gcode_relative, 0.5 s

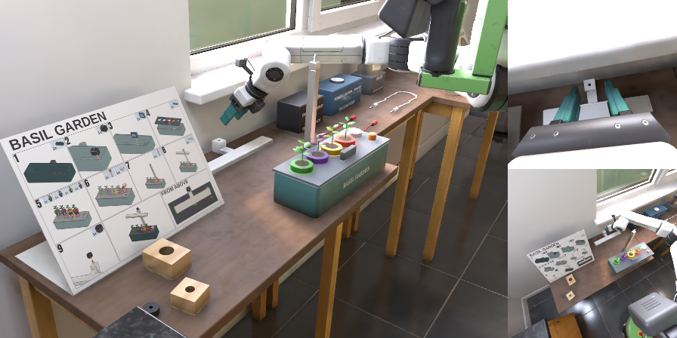R 977 -240 114, 62 -16 -76, -25 -97 0, 46. Base. Camera 423 976 604, 33 -83 -44, -93 -38 2

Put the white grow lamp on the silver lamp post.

G91 G1 X9.1 Y8.5 Z-38.1 A0.0 B0.2 C0.5 S46.4
